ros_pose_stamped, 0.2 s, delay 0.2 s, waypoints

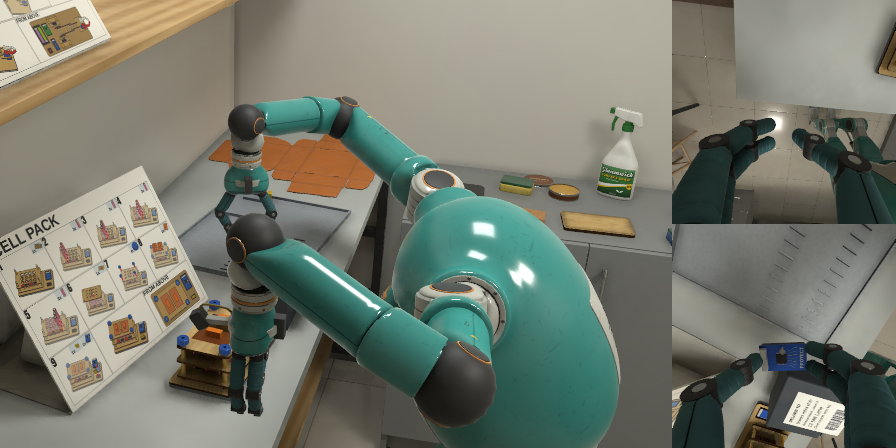R 468 -237 122, -1 -1 -100, -96 -27 1, 45, tips 0 -32 145, 12 31 146, -12 31 146. L 361 392 171, 0 0 -100, -8 -100 0, 17, tips 0 18 145, 12 -17 146, -12 -17 147. Base. Camera 229 1321 858, 3 -91 -41, -100 -6 6
right_pose: {position: {x: 0.4683, y: -0.2372, z: 0.1224}, orientation: {x: 0.796, y: -0.606, z: -0.002, w: 0.005}}
right_gripper: {position: 0.0455}
right_thumb: {thumb_x: 0.0000, thumb_y: -0.0316, thumb_z: 0.1452}
right_index: {index_x: 0.0115, index_y: 0.0309, index_z: 0.1465}
right_middle: {middle_x: -0.0115, middle_y: 0.0311, middle_z: 0.1463}
left_pose: {position: {x: 0.3607, y: 0.3923, z: 0.1710}, orientation: {x: 0.999, y: -0.041, z: 0.001, w: 0.001}}
left_gripper: {position: 0.0174}
left_thumb: {thumb_x: 0.0000, thumb_y: 0.0175, thumb_z: 0.1450}
left_index: {index_x: 0.0115, index_y: -0.0171, index_z: 0.1462}
left_middle: {middle_x: -0.0115, middle_y: -0.0168, middle_z: 0.1466}
base: {forward: 0.0000, left: 0.0000, turn_left: 0.000}

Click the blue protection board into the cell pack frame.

right_pose: {position: {x: 0.4624, y: -0.1338, z: 0.1373}, orientation: {x: 0.730, y: -0.684, z: -0.005, w: 0.004}}
right_gripper: {position: 0.0305}
right_thumb: {thumb_x: 0.0000, thumb_y: -0.0179, thumb_z: 0.1415}
right_index: {index_x: 0.0115, index_y: 0.0199, index_z: 0.1438}
right_middle: {middle_x: -0.0115, middle_y: 0.0212, middle_z: 0.1440}
left_pose: {position: {x: 0.3609, y: 0.3927, z: 0.1712}, orientation: {x: 0.999, y: -0.041, z: -0.002, w: 0.000}}
left_gripper: {position: 0.0168}
left_thumb: {thumb_x: 0.0000, thumb_y: 0.0176, thumb_z: 0.1450}
left_index: {index_x: 0.0115, index_y: -0.0167, index_z: 0.1464}
left_middle: {middle_x: -0.0115, middle_y: -0.0161, middle_z: 0.1466}
base: {forward: -0.0001, left: -0.0003, turn_left: 0.000}
